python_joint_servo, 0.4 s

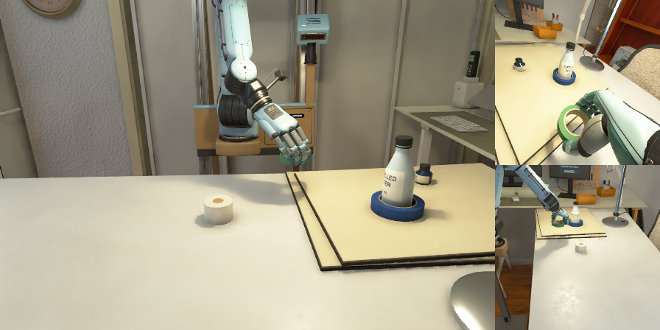R joints 16 5 22 136 75 30 -85, 625 103 118, -16 30 -94, 85 53 3, 69, tips 15 7 125, 21 91 125, 4 91 125, -12 86 121, -27 88 109. Torso joints 623. Camera 1497 8 401, -94 -3 -34, -2 100 -3
arm.servo_j([0.276, 0.095, 0.379, 2.370, 1.307, 0.531, -1.478])
arm.gripper.move(0.069)
arm.move_thumb(0.015, 0.007, 0.125)
arm.move_index(0.021, 0.091, 0.125)
arm.move_middle(0.004, 0.091, 0.125)
arm.move_ring(-0.012, 0.086, 0.121)
arm.move_little(-0.027, 0.088, 0.109)
torso.move(0.623)

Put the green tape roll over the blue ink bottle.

arm.servo_j([0.092, 0.170, 0.493, 2.233, 1.182, 0.467, -1.292])
arm.gripper.move(0.054)
arm.move_thumb(0.015, 0.021, 0.124)
arm.move_index(0.021, 0.085, 0.126)
arm.move_middle(0.004, 0.084, 0.125)
